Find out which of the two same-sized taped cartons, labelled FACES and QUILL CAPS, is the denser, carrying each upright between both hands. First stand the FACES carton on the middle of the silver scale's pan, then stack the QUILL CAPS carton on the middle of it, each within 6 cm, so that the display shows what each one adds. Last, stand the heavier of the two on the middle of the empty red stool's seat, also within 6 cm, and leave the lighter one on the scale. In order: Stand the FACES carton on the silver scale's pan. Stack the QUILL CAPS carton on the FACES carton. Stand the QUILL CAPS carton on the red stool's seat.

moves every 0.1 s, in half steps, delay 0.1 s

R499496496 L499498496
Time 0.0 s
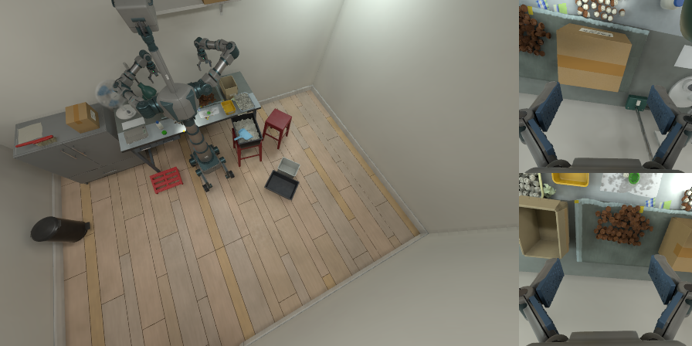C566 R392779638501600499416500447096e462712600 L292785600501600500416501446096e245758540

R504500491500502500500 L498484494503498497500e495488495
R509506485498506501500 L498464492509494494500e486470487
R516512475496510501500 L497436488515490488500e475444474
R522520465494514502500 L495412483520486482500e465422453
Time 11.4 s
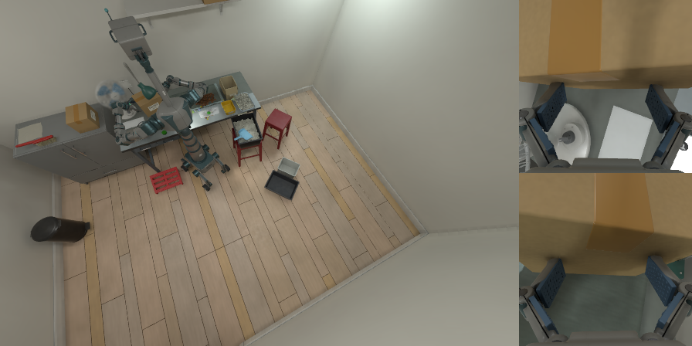C566 R258847619430560461435471570095e373836637 L215846581526569567561543433093e220833470

hold
R484492477497500503493
hold
hold
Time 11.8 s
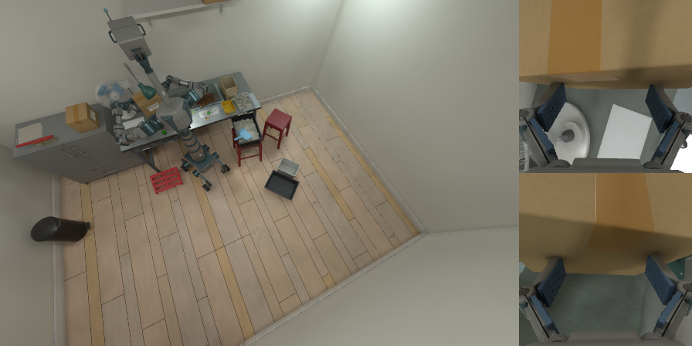C566 R257847618430560461435471570094e372836637 L215846580526569567561543433093e220833469

hold
R485492475 L523490510
R475494461 L514492496
R462494440499502502500 L500494475
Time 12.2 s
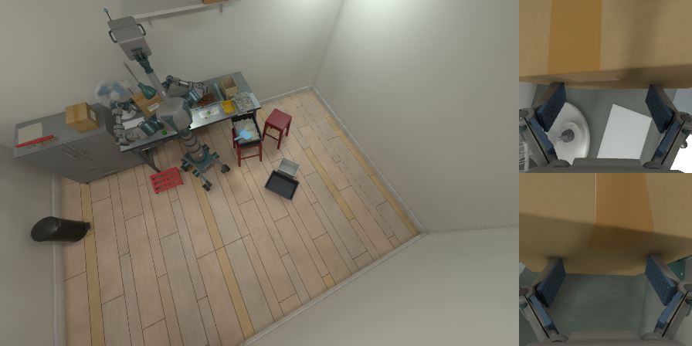C566 R256848617430560461435471570094e372836636 L214847579526569567561543433093e220833468

R447496415499504502500 L484498453505504497500
R434498397 L471498435
R430498388497504505500 L466500426505504497500
R429496386 L466500424503504497500
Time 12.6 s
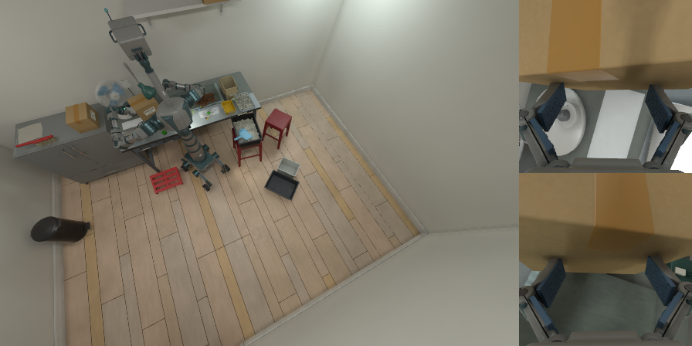C566 R247850601430560462436470571095e360841633 L204848563527569567559543432093e221831455

R432494388 L466502426503504497500
R434492389497504503500 L469500428503504497500
R435494391 L471500427
R435496391495504505500 L471502429503504497500
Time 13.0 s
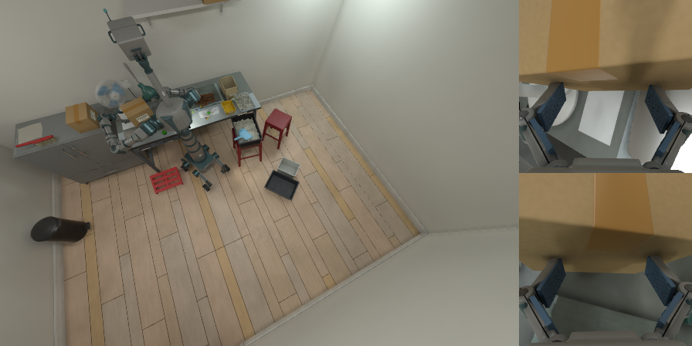C566 R235851581430561464437471572095e345845625 L192849543528569567558543431093e223827443

R435498393 L471504429
R435496393497504505500 L472504431501504498500
R436498390497506505500 L470506431501504498500
R436500390497506505500 L470510433503506497500
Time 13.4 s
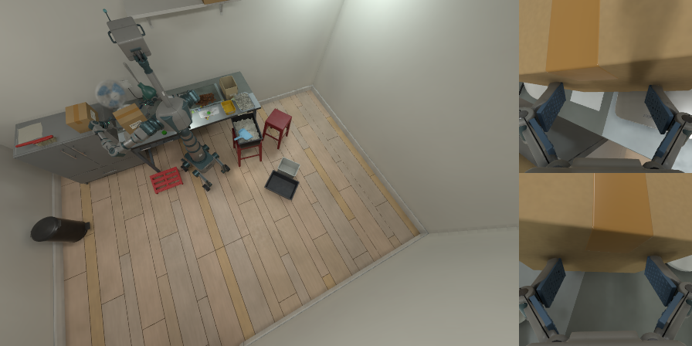C566 R224854561429561465439471573095e330849613 L180852524529569566557543430094e225824436

R437506392497506505500 L474516432
R440508398 L475518436501504498500
R450512412495506505500 L485522450501504498500
R459512428 L496522468501504498500
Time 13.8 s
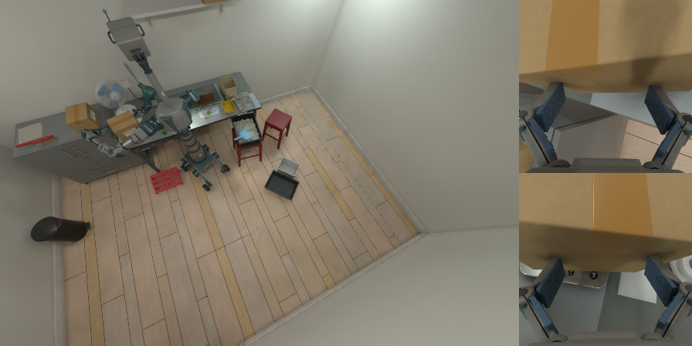C566 R214859542428561466440471574095e320851600 L170857507531568566555544429094e225822434

R468508446 L505520486501504498500
R475500459497506505500 L512514497
R482492470 L519506510
hold
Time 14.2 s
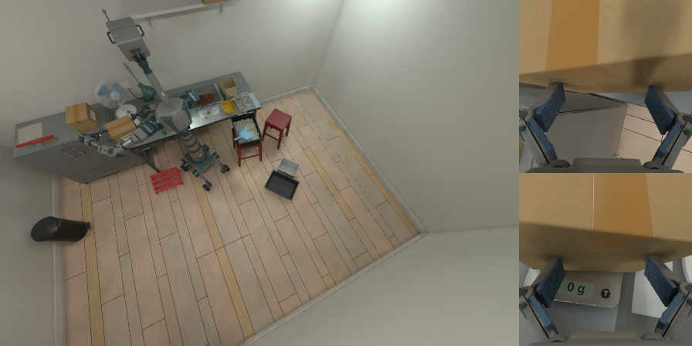C566 R212863536428561467441471575095e317852594 L166861501532569565555543428094e225823435

L526496520
hold
hold
R488488485 L526498520
R491490488 L531502523
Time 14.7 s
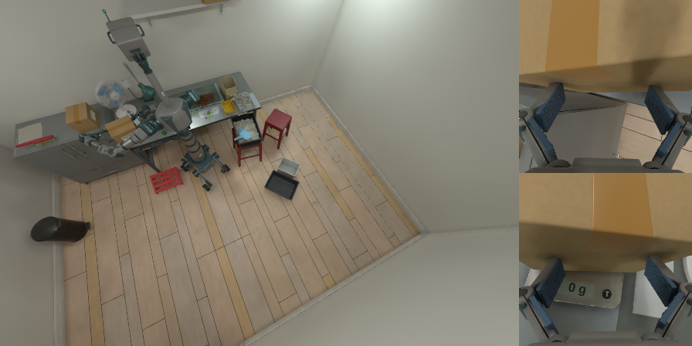C566 R212863536428561467441471575095e318852594 L167861501531569565555543428094e225823435

R493492489 L531504525
R493492487 L531504523
R493496487 L531504523
R491496488 L530504521
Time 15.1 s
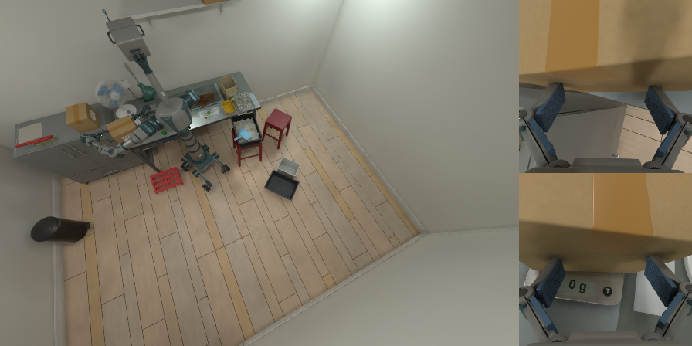C566 R213865537428561467441471575095e319853595 L168863502531569565555543428094e226824434

R488496487 L528506522
R486494485 L526506520
R485496483 L523506519
R485496483 L523506519
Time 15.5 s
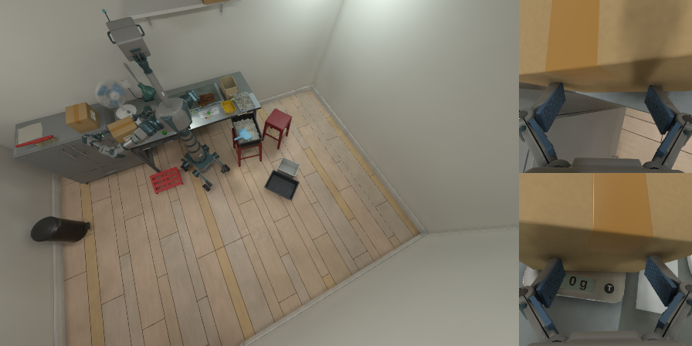C566 R214867537428561467441471575095e320854595 L168865502531569565555543428094e226824435

R486500485 L526508520
R504496501500500500500 L506492500500500500500
hold
hold
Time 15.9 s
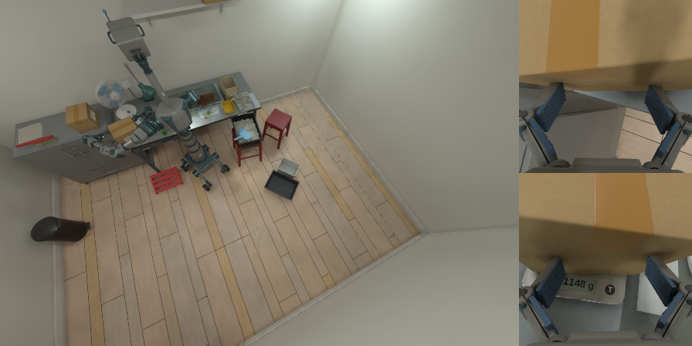C566 R215867537428560466440470574090e321854596 L168866502531569566555543429089e226824435

hold
hold
R498498499
R502498501500502500509 L504494501
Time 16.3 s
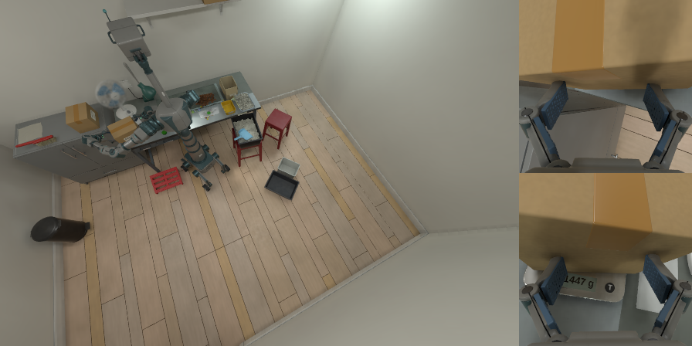C566 R215867537428560466440470574090e321854596 L168866502530569566555543429089e226824435

R512498507 L497494495
R523494517500502500506 L484488486501502502507
R533484524 L474478478
R533476523 L474472478
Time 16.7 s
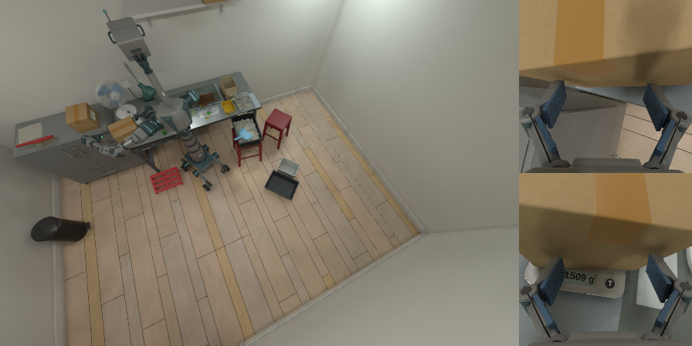C566 R218866540427561467441470575096e324855599 L165864499531569566555544428095e224823438

R527474518 L481472482500500500500
R518478512 L489478488
L497488495
hold
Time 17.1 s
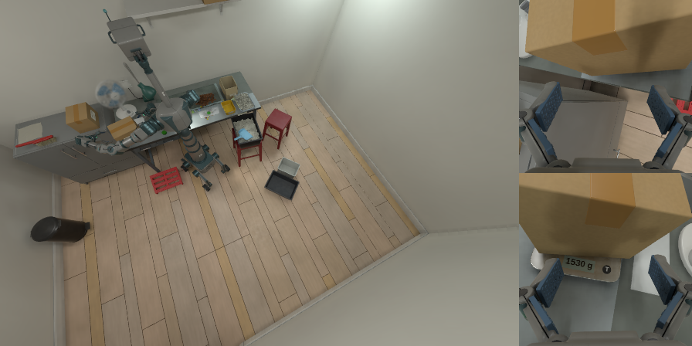C566 R222862543427560467441470575096e326855602 L160860496531569566555544428096e222821440

R502496499
hold
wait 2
R504496501 L506494500
hold
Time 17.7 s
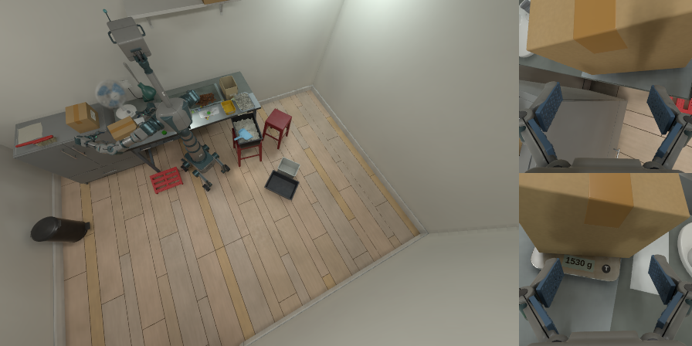C566 R222862543428561467441470575096e326855602 L160860496531569566555544428096e222821440

hold
hold
R505496517501500498500 L502474499
R510494539503500495500 L499450498499498498500
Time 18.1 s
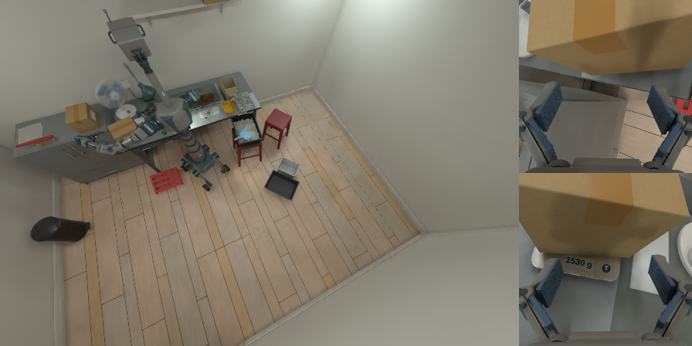C566 R222862544428561467441470575096e326854603 L161860496531569566555543428096e222821440

R518490563506498492500 L502424501497496497500
R525490580510498489500 L510408508497496495500
R534488590511500487500 L525408518496496493500
R544486592511500487500 L541420529496496493500
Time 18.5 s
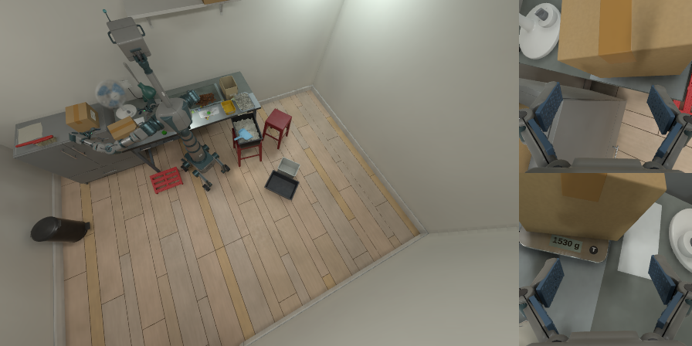C566 R226861558432567470439470573096e330849614 L161843497531569565558540429096e221815438

R551482586509500487500 L556438541497496495500
R556482581511500485500 L569454550497496495500e509494477
R560480571511500485500 L577468557496496493500
R560480565509500487500 L582478559498496492500
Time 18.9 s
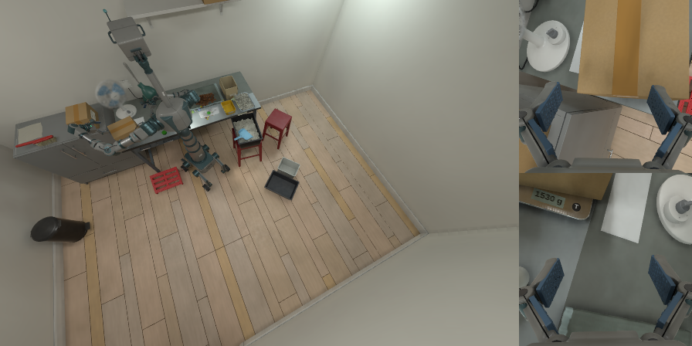C566 R237858577439576476436471571096e339842625 L173832507532570563562535430096e223814433

R561480559508500490500 L584486561498496494500
R561480552508500490500 L584492561498496494500
R560478547508500490500 L584498561498498494500
R559478545507498488500 L584502561498498494500
